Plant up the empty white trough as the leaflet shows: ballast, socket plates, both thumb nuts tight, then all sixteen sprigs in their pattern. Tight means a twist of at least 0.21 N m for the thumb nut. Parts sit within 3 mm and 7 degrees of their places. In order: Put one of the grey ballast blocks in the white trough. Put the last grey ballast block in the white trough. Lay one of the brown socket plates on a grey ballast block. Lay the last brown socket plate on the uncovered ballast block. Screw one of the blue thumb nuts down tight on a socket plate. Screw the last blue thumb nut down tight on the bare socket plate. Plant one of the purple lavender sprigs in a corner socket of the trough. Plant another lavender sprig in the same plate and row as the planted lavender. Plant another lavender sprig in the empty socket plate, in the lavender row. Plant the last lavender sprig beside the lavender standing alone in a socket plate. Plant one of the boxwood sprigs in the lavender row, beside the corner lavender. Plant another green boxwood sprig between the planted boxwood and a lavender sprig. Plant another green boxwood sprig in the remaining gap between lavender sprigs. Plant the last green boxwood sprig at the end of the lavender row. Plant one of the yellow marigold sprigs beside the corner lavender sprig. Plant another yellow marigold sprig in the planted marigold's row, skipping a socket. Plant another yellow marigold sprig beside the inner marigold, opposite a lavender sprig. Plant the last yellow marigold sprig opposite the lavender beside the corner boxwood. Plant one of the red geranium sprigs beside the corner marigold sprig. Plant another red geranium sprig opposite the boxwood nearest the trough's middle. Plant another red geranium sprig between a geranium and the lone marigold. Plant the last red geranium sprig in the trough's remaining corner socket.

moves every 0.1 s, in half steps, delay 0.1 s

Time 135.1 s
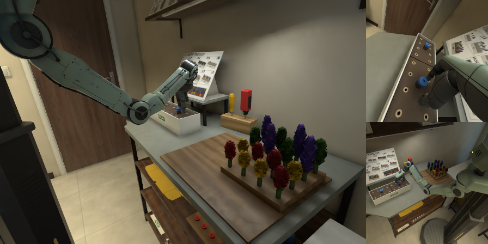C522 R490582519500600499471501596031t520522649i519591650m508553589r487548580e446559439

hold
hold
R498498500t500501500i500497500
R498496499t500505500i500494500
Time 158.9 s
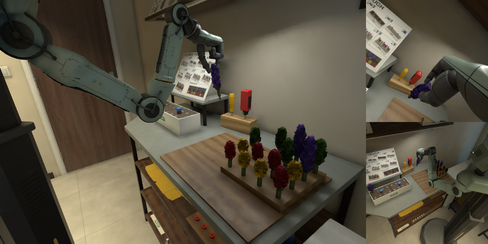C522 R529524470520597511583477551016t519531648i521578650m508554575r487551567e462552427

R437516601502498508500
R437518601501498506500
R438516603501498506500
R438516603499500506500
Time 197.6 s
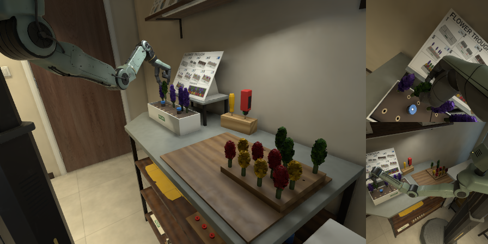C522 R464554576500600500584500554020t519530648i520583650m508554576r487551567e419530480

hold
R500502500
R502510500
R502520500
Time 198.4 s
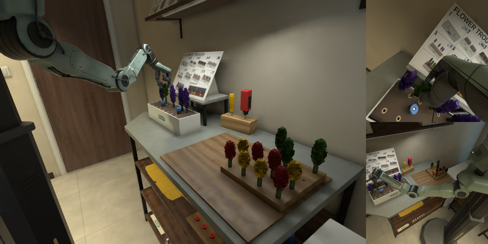C522 R465559576500600500584500554020t519530648i520583650m508554576r487551567e418532479

R500510500
hold
hold
R500510500
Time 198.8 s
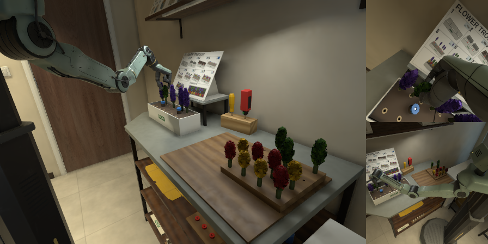C522 R465561576500600500584500554020t519530648i520583650m508554576r487551567e418533479

R500520500
R500520500
R500512500
hold
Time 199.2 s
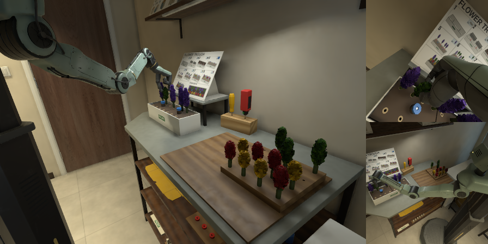C522 R465564576500600500584500554020t519530648i520583650m508554576r487551567e418534478

hold
R500502500
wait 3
R500500500t501506499i501494499
R500498500t499500500i500499500
Rt500499500i500501500
hold
Rt500499500i500501500
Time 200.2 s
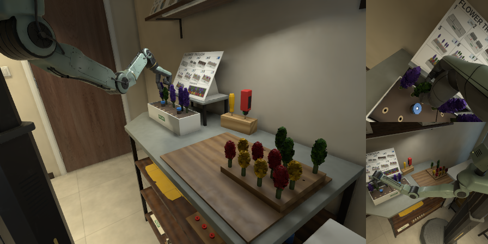C522 R465564576500600500584500554022t519528649i520584650m508554576r487551567e418534478

R500494500i500501500
R500472500t501495500i500505500m500500501r500500501
R500446498t501493500i500507500m500499506r500498506
R504418493t500494500m500500507r500497508
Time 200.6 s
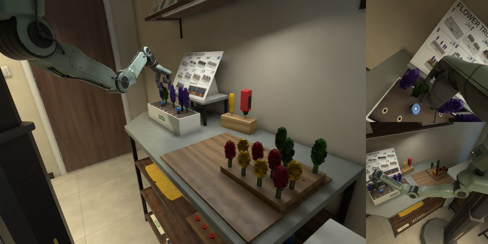C522 R465558576500600500584500554029t520524649i520589650m508553578r487551569e419532479

R514404480m500500507r500497508
R531408458498500499500m500500507r500499506
R548424435m500499506r500500504
R563450417496500499500
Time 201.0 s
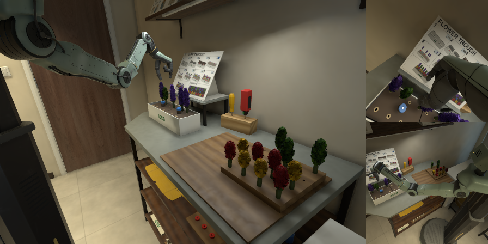C522 R469540569501600500584499554033t520521649i520592650m508553587r487548578e421528480

R570476405
R573498401496502499500r500500501
R573510401494502499500
R571518401494500499500
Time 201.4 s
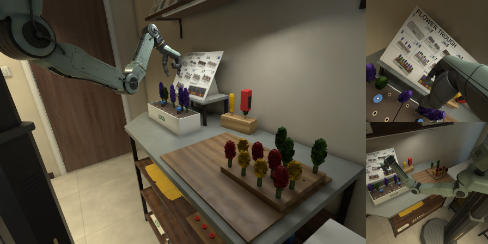C522 R485536548502600498585499553033t519520649i520592650m508552589r487548579e431535473

R572524403495500497500
R572526403495500497500
R571524401494500499500
R571522401
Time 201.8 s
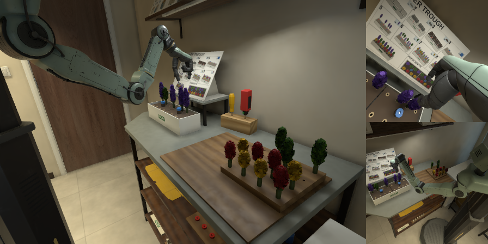C522 R503541523504600495584499554033t519520649i520592650m508552589r487548580e442546458

R572522403496502499500
R570522403495502497500
R570522403
R570522403496500499500
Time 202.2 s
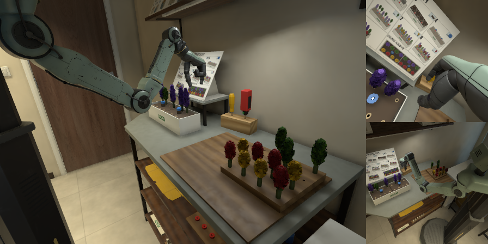C522 R518546501505600493585499553033t519520649i520592650m508552589r487548580e450551445

R570522403496500499500
R570522405497500497500
R570522403497500497500
R570522403496500499500
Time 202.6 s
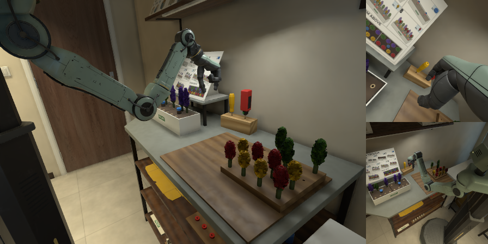C522 R532550482507599490584500554033t519520649i520592650m508552589r487548580e455554436

R572522403496502499500
R570522403497502497500
R570522403497500497500
R570520403497500497500
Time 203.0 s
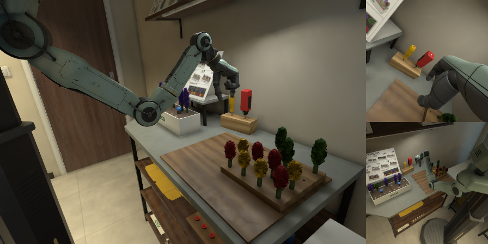C522 R550556458507599487585500553033t519520649i520592650m508552589r487548580e463555420

R570520403497500497500
R570522403497500497500
R570522403497500497500
R570522403497502497500
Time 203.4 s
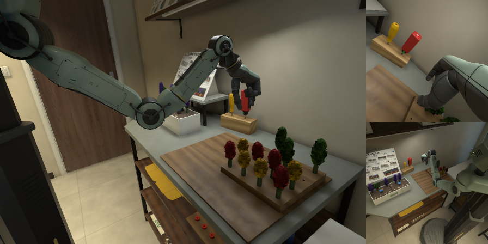C522 R566561435509599485585500553033t519520649i520592650m508552589r487548580e469552408

R568520406497502497500
R565520409497500497500
R562518415497500497500
R550514433497500497500
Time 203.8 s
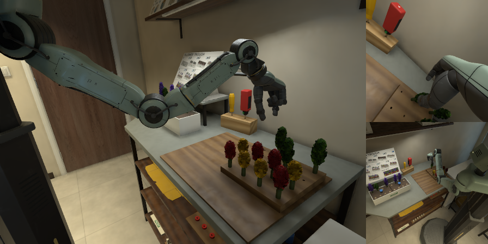C522 R579565417510598483585501553033t519520649i520592650m508552589r487548580e474548400

R534510453
R517504475
R503500495
hold
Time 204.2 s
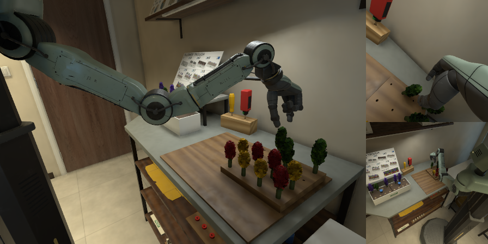C522 R586567408510598483585500553033t519520649i520592650m508552589r487548580e477543395

hold
hold
hold
R500518502t500504500i500496500
R499536502t500505500i500494500
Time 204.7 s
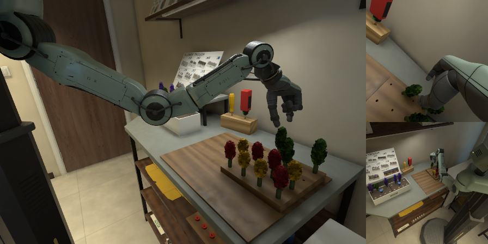C522 R586567408511598482585500553033t519520649i520592650m508552589r487548580e477544395

R499542502t500505500
R500538502t500504500i500494500
R500530500t500504500i500494500
R498520500t500504500i500494500
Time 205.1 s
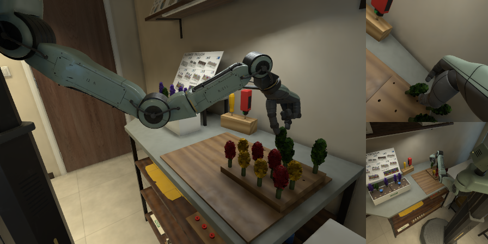C522 R586576409511598482585500553024t520526649i520586650m508552589r487548580e475546395

R500508500500500498500t500504500i501494500
Rt500502499i500496499
Rt501507499i501491498m500500498r500501498
Rt501512497i502487496m500500496r500500496
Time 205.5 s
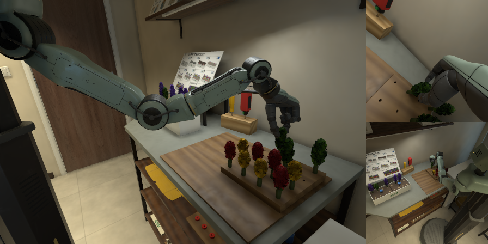C522 R586578409512598482585500553021t519527649i520581650m508552589r487548579e474548395

Rt501513498
Rt501514497i502487497m500500496r500500497
R498498500m500500496r500500497
R500476500m500500496r500500497
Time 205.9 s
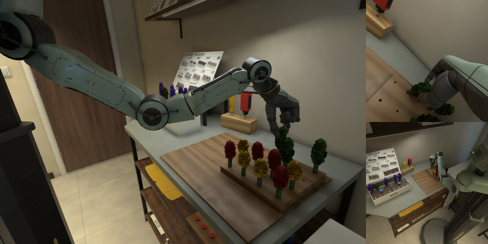C522 R586578408512598482585500553020t519528648i520581650m508552584r487549575e474548395

R500450500m500500496r500500497
R499428502m500500496r500501497
R494420508500500500500
R483406523t502513498m500501497r500501497
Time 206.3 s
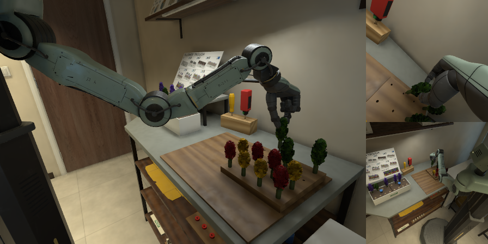C522 R585564409512598482585499553020t519528648i520581650m508552578r487549571e477543396

R470400540500500500500
R458406557500500498500
R447418572m500501499r500502498
R438436585500500500500
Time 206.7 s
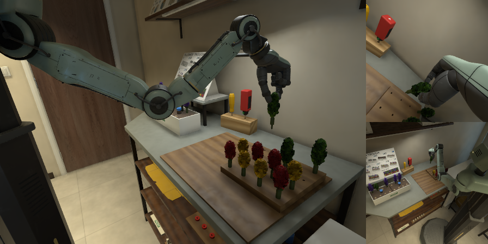C522 R578545419514597482585498553020t520528649i520581650m508553576r487550569e479541400

R433448592502500500500
R430460595502500500500
R428468597501500498500
R427472599
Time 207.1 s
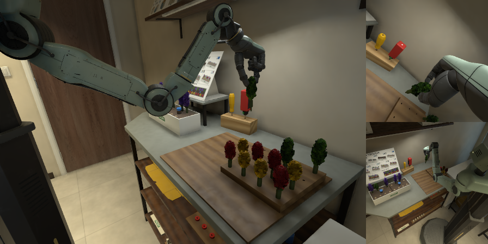C522 R563534439516597484585495553020t520528649i520581650m508554576r487552567e476542412

R427474599502500500500
R427476599503500497500
R426476597503500497500
R426476597503500497500
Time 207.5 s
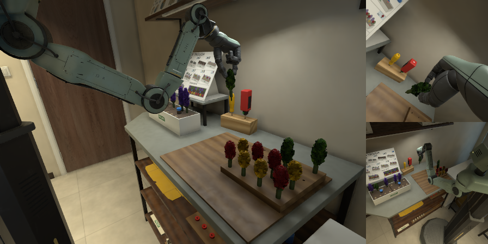C522 R545528464519597486585491553020t520528649i520581650m508554576r487552567e467544430

R426474597505500495500
R426474597505500497500
R428474597506498499500
R428474597506498499500
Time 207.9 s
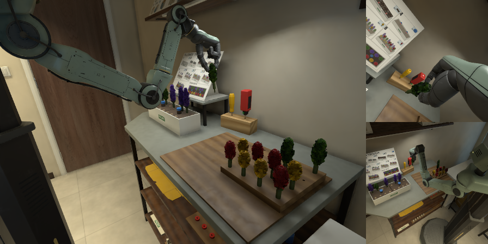C522 R529522486522597490584486552020t520528649i520581650m508554576r487552567e459543445

R428476595504500499500
R428474597504500499500
R428474597504498501500
R428474595
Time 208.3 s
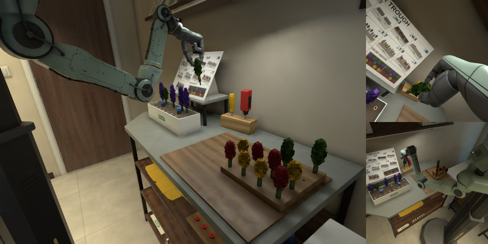C522 R513516508522597493584484552020t520528649i520581650m508554576r487552567e449538459

R428474597503500503500
R430474597501500504500
R430476597499498504500
R429480599499498504500
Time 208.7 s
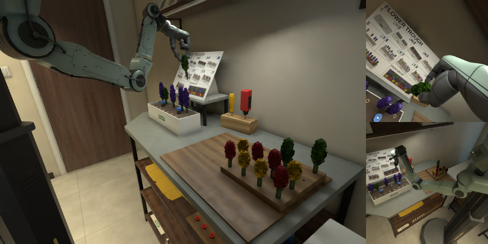C522 R499511527520598493584486552020t520528649i520581650m508554576r487552567e441531469

R429488599499500504500
R428504597497500505500
R432524594495500505500
R440554584495500505500
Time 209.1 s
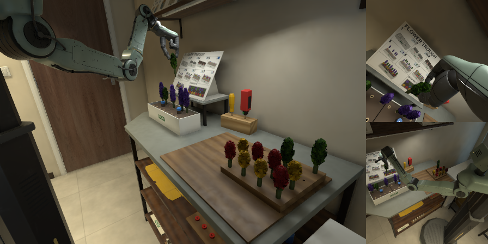C522 R481512552515598489585493553020t520528649i520581650m508554576r487552567e427518482

R449580572497498505500
R465602551497498503500
R479616532499500502500
R490620517499500502500
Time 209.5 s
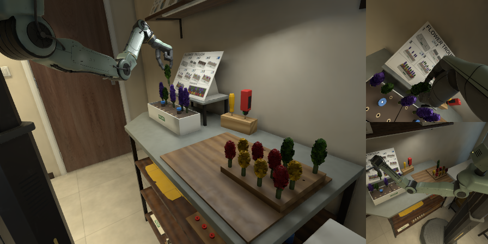C522 R472533564513598486585497553020t520528649i520581650m508554576r487552567e420522483

R497612507499498502500
R500590502497500503500
R501564498497500503500
R500532498
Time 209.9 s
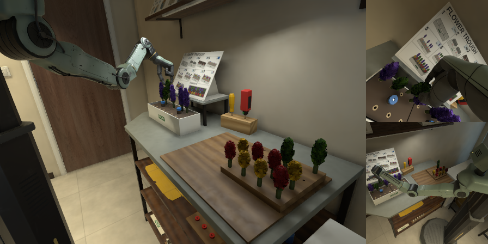C522 R472551565511598483585500553020t520528649i520581650m508554576r487552567e419529480

R500510500500500500500
R500498500
hold
hold
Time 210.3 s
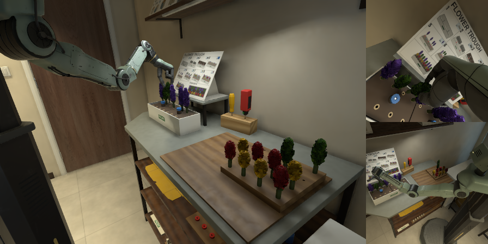C522 R471554565511598482585500553020t520528649i520581650m508554576r487552567e419531480

R503504497
R503508495
R501512498
R502516500
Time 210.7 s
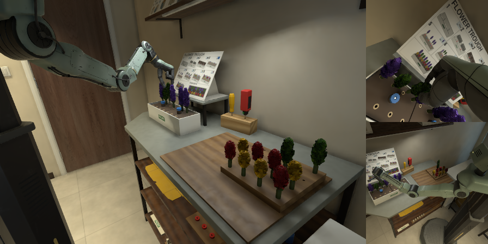C522 R472556564511598483585500553020t520528649i520581650m508554576r487552567e419532479

R500518498
R500516498
R500514500
R500514500
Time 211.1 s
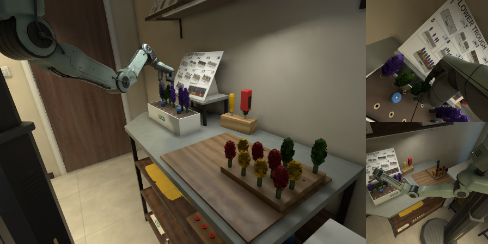C522 R472559564511598482585500553020t520528649i520581650m508554576r487552567e419534478

hold
hold
R500510502
hold
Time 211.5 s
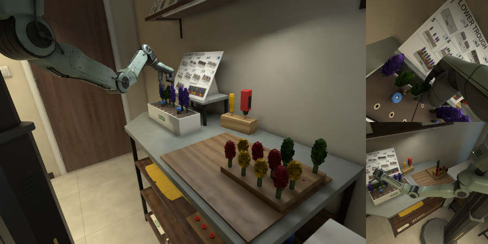C522 R472559564511598483585500553020t520528649i520581650m508554576r487552567e419534478

R500506500
R500496500
R500484500
R500478500
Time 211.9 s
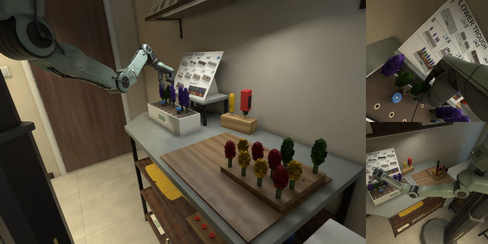C522 R472558564510598482585500553020t520528649i520581650m508554576r487552567e419533478

R500478498
R500488498
hold
Rt500514497
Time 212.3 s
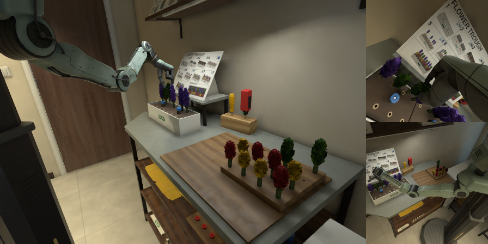C522 R472555564511598483585500553020t520528649i520581650m508554576r487552567e419532479

hold
hold
R498506500
R499514502
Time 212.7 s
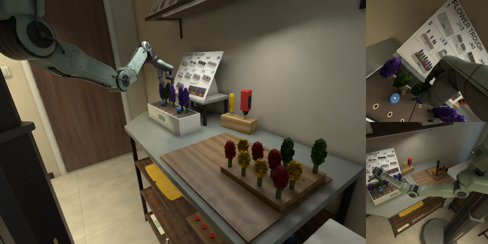C522 R472555564511598483585500553020t519528649i520581650m508554576r487552567e419532479

R499516502
R500514500
R500514500
R500516500
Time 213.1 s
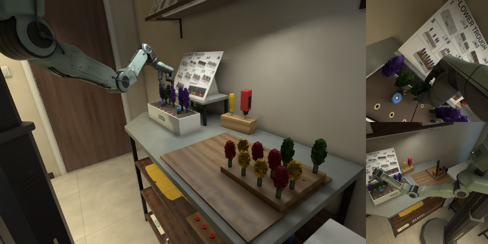C522 R472559565510598482585501553020t519528649i520581650m508554576r487552567e419533478

R500510500
hold
hold
hold
R500510500
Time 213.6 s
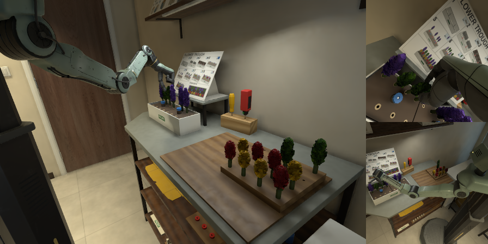C522 R472561565511598482585500553020t519528649i520581650m508554576r487552567e419534478

R500520500
R500520500
R500512500
R500506498
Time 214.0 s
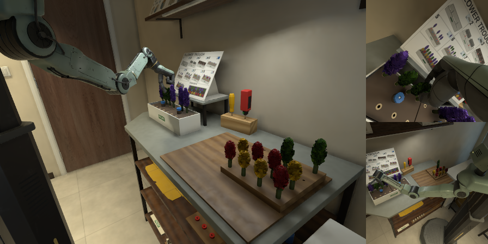C522 R472564565510598482585500553020t519528649i520581650m508554576r487552567e419535477

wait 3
Rt501507499i501494499
R500500500t501500500i500499500
Rt500499500i500501500
hold
